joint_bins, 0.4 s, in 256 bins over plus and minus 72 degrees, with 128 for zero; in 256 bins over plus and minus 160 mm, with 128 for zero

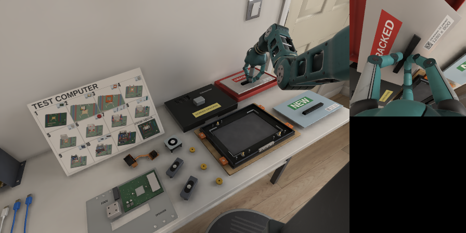R joints -12 44 58 24 -70 142, 641 159 73, -1 0 -100, -67 -74 1, 5, tips 0 -21 151, 5 3 151, -5 3 151. Torso joints 668. Base. Camera -183 183 559, 65 36 -67, 37 -92 -13

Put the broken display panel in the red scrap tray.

128 139 88 135 154 113 69 128 128 128 128 128 128 128 128 128 128 128 128 128
